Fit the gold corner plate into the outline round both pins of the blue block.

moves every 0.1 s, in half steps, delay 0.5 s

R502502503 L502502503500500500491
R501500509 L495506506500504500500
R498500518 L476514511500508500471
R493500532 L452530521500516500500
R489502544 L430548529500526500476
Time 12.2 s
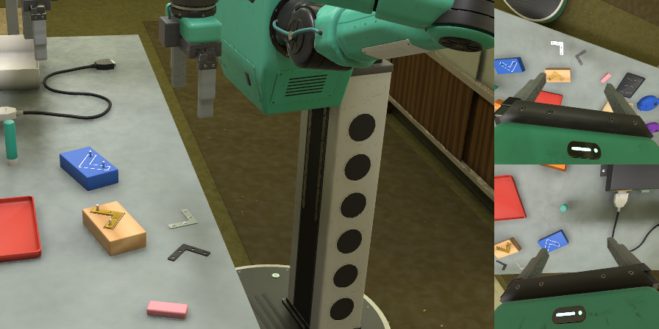C526 R411620605500600500462500593110e403578699 L485611529500600500538500407110e580568518

R488502552 L420566531500532500500
R488502557 L418578530500534500477
R490500556 L426586527499532503500
R490500556 L435594525499532503491
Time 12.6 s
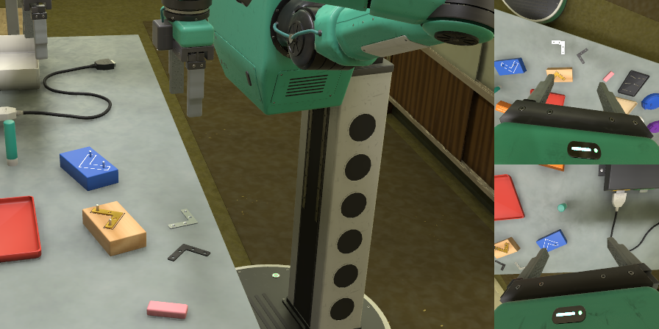C526 R410620609500600500463500593110e402578702 L478616532500600500530500405070e575563518

R490500556 L445600523501534502500
R488500557 L452606519501534502500
R489502551 L466600514499530503500
R492502542 L481588508499526503500
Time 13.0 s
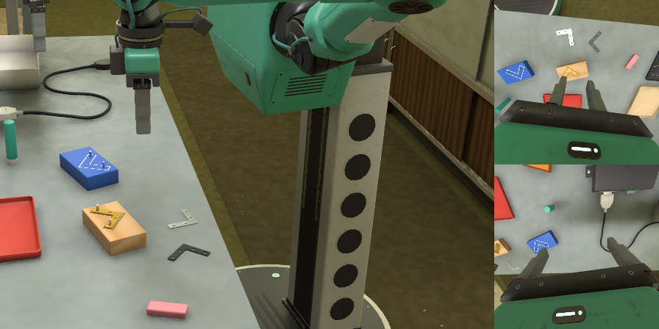C526 R408620619500600499463501593110e400580712 L463630536501600500510500400037e555555518

R496500532 L493566505499518503500
R498498521e500504510 L499546503501510502500
R499500513 L501524502
hold
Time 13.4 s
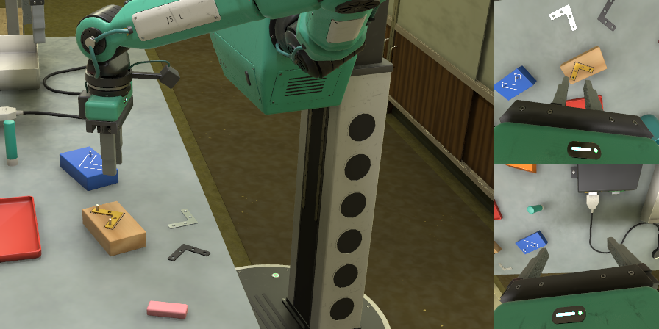C526 R405620630500600499463501593110e400581723 L453651540501600500486500401028e537557516

hold
hold
hold
hold
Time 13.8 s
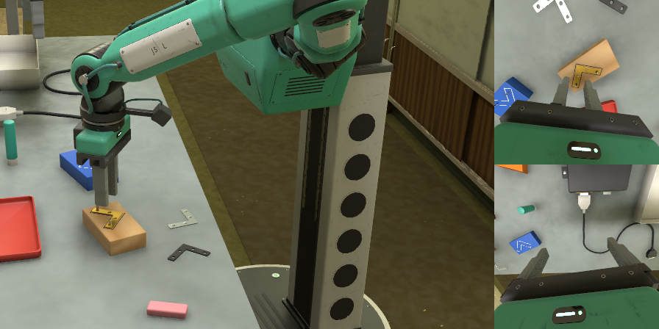C526 R404620634500600500462500593110e400581728 L451661540500600500478500403028e531560515

R505502504 L505500504
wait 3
L501502502
L501506502
L503510501
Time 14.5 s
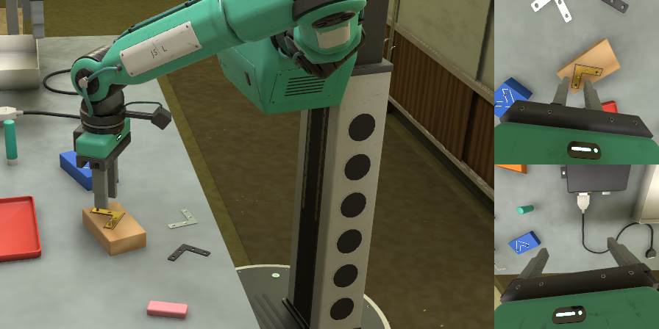C526 R404620635500600500463500593110e400581728 L452661541500600500478500403028e532560515

L503510501498500501500
L503510501
L501510502
L501512502
L501512502
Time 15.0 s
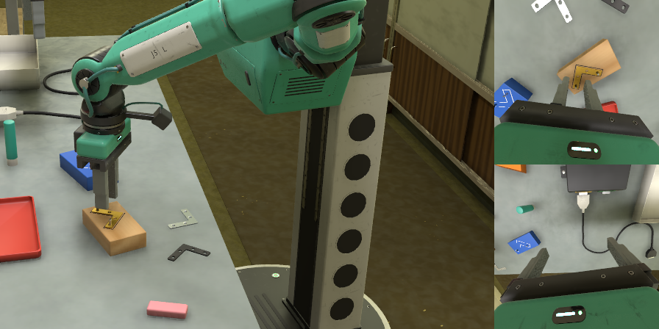C526 R404620635500600500463500593110e400581728 L452662540500600500478500403028e531561515

L503510501
L503508501
L504508502
L502506503
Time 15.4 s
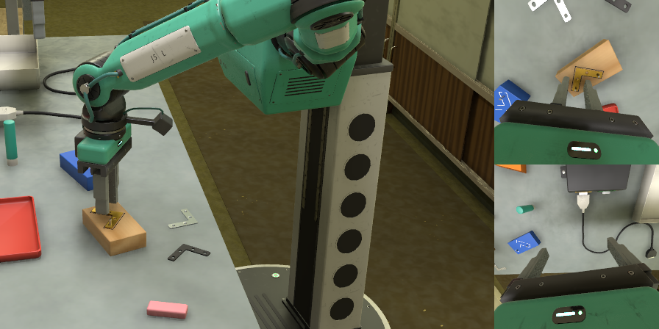C526 R404620635500600500463500593110e400581728 L451664540500600500478500403028e530561515

R502502503 L502500503
hold
hold
hold
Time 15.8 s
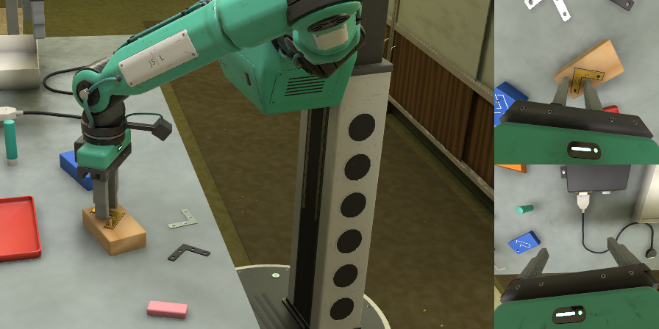C526 R404620635500600500463500593110e400581728 L451666540499600500478500403027e529562514

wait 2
L503500501500498500490
hold
L503502501
hold
L502502503499500498482
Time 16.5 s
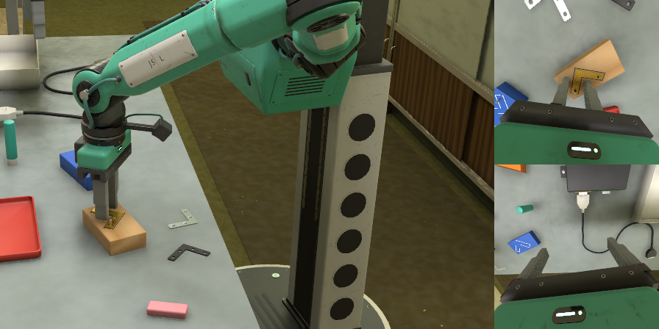C526 R404620635500600500463500593110e400581728 L451666540500600500478500403028e529562514

hold
hold
hold
L503500501
L503498501
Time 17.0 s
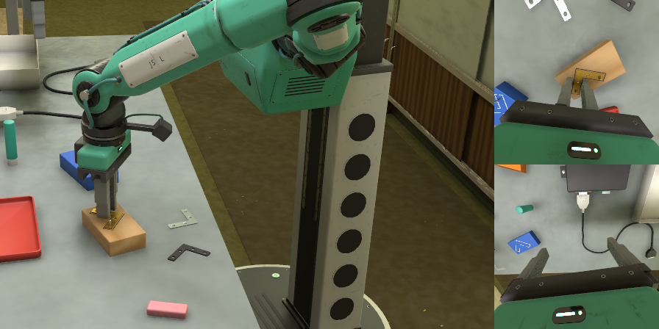C526 R404620635500600500463500593110e400581728 L451666540500600500478500402011e529562514

L503494501
L502486503
L502482503
L502478503
L503478501
L503482501
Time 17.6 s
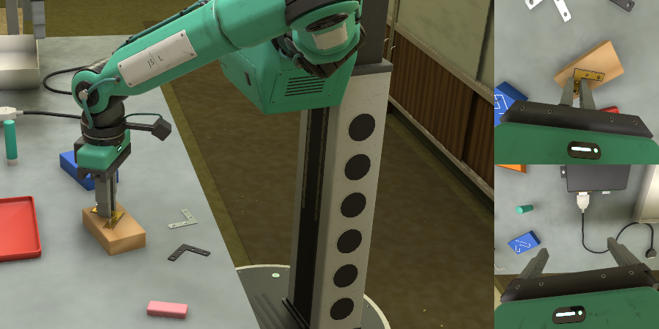C526 R404620635500600500463500593110e400581728 L451666540500600500478500402011e529561515

L503488501
hold
L501498502
hold
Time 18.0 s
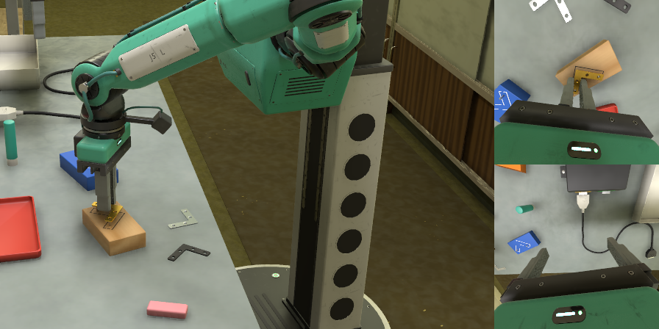C526 R404620635500600500463500593110e400581728 L451662540500600500478500402011e531560515

hold
L501496509498514501500
L500492514498530501500
L497488524500550500500
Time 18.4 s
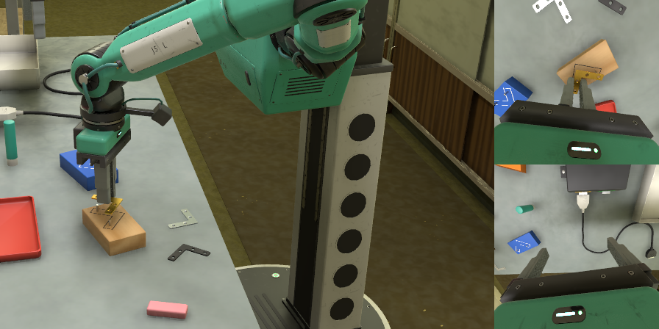C526 R404620635500600500463500593110e400581728 L451660540500600500478500402011e532560515

L496488532502564499500
L495488538500574500500
L493488539500576500500
L490488538500576500500
